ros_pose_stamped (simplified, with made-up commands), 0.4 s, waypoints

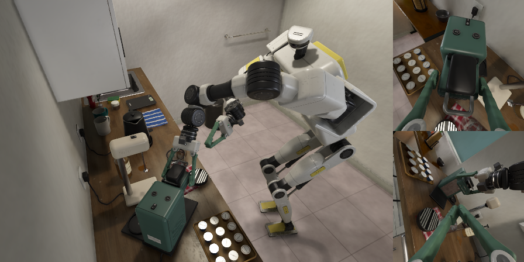R 581 226 190, 64 75 -18, 37 -10 92, 0. L 723 423 194, 29 57 -77, 89 -45 0, 102. Camera 673 1064 916, -3 -79 -61, -100 6 -2
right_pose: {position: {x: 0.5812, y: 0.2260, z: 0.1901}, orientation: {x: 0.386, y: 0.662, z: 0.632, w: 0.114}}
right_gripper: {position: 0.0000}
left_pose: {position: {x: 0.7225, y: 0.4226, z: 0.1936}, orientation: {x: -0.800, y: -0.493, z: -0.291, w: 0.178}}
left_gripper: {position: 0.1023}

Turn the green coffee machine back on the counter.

right_pose: {position: {x: 0.5813, y: 0.2262, z: 0.1902}, orientation: {x: 0.386, y: 0.662, z: 0.632, w: 0.114}}
right_gripper: {position: 0.0002}
left_pose: {position: {x: 0.7219, y: 0.4227, z: 0.1938}, orientation: {x: -0.800, y: -0.493, z: -0.291, w: 0.178}}
left_gripper: {position: 0.0868}
